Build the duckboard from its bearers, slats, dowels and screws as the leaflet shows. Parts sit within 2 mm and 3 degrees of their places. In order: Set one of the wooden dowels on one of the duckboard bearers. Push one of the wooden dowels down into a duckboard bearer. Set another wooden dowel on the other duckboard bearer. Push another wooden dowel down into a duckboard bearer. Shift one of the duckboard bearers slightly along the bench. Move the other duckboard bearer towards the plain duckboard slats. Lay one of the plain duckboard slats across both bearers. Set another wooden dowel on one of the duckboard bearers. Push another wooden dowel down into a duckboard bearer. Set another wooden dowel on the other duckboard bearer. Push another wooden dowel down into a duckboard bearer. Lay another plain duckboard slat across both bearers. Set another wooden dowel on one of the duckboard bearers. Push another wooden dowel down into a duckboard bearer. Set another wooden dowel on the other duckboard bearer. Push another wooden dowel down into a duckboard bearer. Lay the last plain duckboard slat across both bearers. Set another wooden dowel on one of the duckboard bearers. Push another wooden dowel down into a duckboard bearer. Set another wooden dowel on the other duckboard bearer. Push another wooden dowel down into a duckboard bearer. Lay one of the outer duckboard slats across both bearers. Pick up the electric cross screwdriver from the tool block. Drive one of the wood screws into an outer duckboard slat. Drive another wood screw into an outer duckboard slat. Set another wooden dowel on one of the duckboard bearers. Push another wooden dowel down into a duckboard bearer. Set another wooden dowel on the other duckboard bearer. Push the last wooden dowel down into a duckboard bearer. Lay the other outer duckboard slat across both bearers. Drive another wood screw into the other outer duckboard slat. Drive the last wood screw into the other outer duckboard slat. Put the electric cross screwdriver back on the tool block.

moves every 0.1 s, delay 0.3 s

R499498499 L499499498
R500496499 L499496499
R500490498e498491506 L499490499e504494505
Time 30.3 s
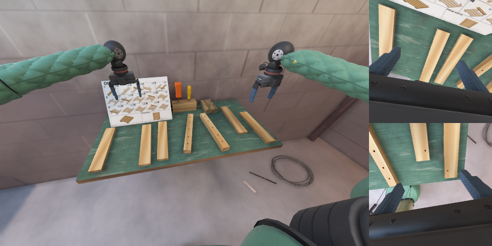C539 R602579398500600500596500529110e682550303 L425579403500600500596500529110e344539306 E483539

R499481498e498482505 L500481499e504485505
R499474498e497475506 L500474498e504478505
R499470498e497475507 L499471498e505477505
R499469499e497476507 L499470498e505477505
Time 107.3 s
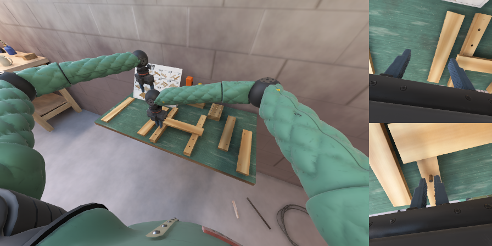C545 R461645386500600501592500461015e581564355 L439615434500600501590500456073e351553342 E511545

R501498499500500500485
hold
hold
hold
R501500498
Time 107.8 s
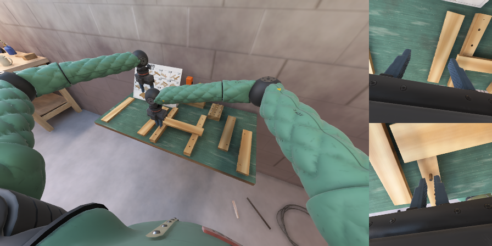C545 R461644387500600500592500461014e581563355 L439615434500600501590500456073e351553342 E511545

R501505498
R501511499
R501514499
R502518498
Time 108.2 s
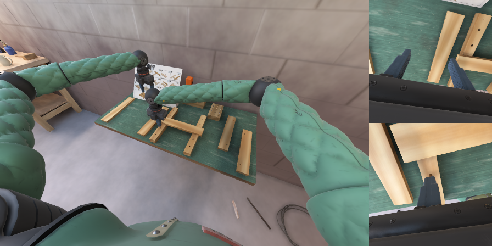C545 R461645386500600500592500461000e581564355 L439615434500600501590500456073e351553342 E511545

R503520498
R503521498
R503522498
R503522498
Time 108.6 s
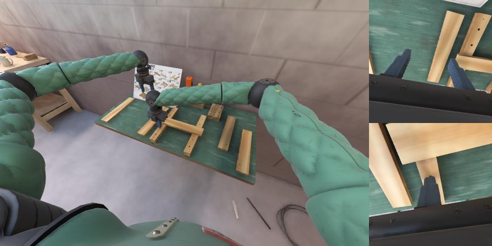C545 R461648387500600501592501461000e581566355 L439615434500600501590500456073e351554343 E511545

R503521498
hold
hold
R502509499
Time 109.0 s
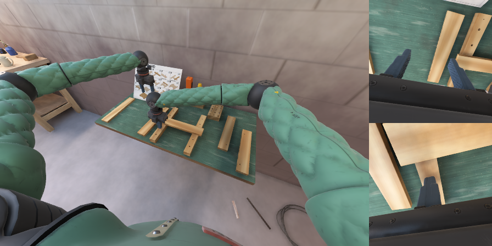C545 R461649388499600501592501461000e581567356 L439615435500600501590500456073e351554344 E511545

R501498499
R500495499
R501491499500500500519 L501496497
R506483500 L503498493
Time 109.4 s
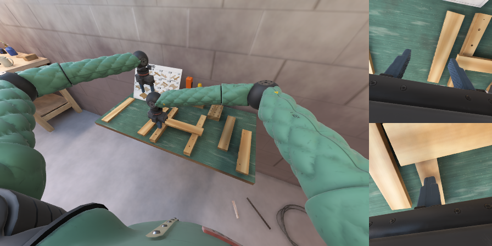C545 R461649387500600501592500461000e581566356 L439615435500600501590500456073e351554344 E511545

R514477504 L504504488
R528483512 L506514482
R540491520 L508524476499500501500
R548497524 L510531470
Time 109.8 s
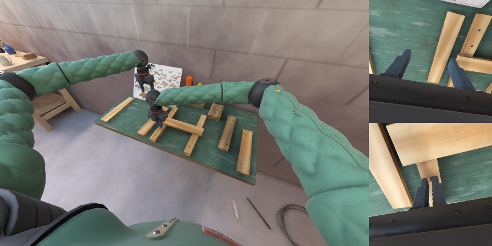C545 R464644388500600500592500461019e584563354 L440616432500600501590500456073e351554341 E511545

R550497525 L511534466
R549497524 L510531468e498512497
R548496524 L508527472
R548496523 L505519482
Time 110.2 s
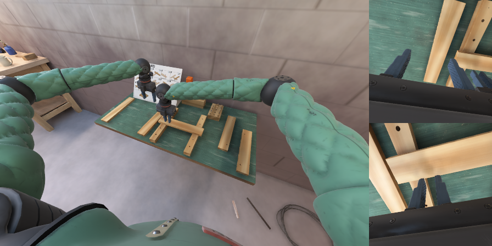C545 R479642396500600500592500461019e598561352 L443626422499600500590501456073e348559339 E511545

R549497524 L503514492
R549497524 L502507497
R548497524 L501501499
R549496524
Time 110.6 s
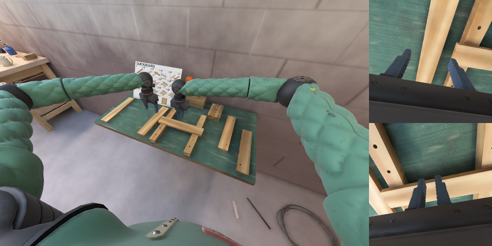C545 R502640408500600500592500461019e611560347 L445638413499600500590501456073e346562337 E511545

R549496524
R549496524e513499494
R549497524
R548496524
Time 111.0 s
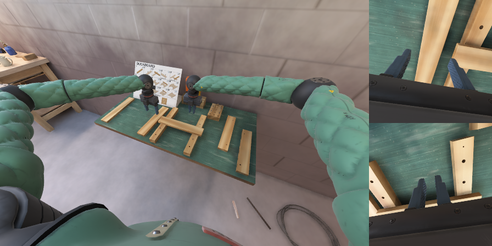C545 R522640419500600500592500461019e621559343 L445639413499600500590500456073e346562337 E511545

R547497523
R543497521
R538498518
R526502512
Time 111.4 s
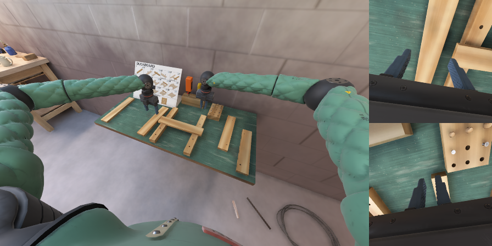C545 R542639429500600500592500461019e628558339 L445639413499600500590500456073e346562337 E511545

R513506505
R505505501
hold
hold
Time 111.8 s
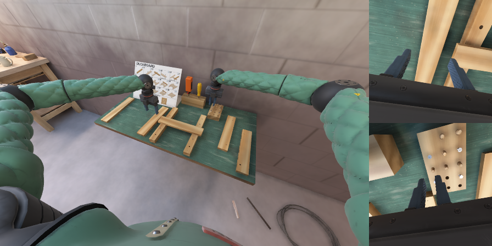C545 R553640435500600500592500461019e631559337 L445639413499600500590500456073e346562337 E511545

R500499498
hold
hold
hold
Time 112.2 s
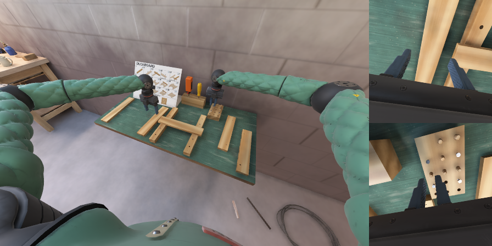C545 R553641435500600500592500461019e631559337 L445639413499600500590500456073e346562337 E511545

L500498499
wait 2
L501498499
hold
L501500499
L501504498
L502513498500500499500
L502522498
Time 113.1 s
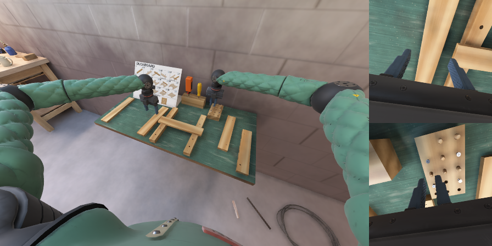C545 R553641435500600500592500461019e631559337 L445639413499600500590500456073e346562337 E511545

L501528498e509513507
L500530498e510512508
L500527499e510511508
L501522499
